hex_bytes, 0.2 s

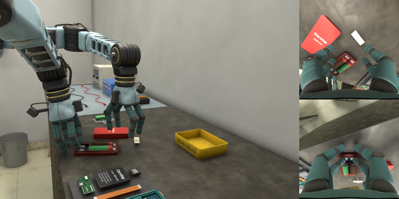R -210 289 598, 20 98 3, -13 0 99, 17, tips 19 -17 131, 19 17 131, -19 17 131, -19 -16 131. L -66 256 652, 0 100 0, 81 -1 -59, 67, tips 19 42 131, 19 -42 132, -19 -42 131, -19 42 131. Base. Camera 1178, 1 24 97, 100 -5 0

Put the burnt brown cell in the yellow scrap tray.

800800800800800800D7E8008008008008008008008008008008008007717557EF8008014A764D800800800800800800800800800800800800800800800
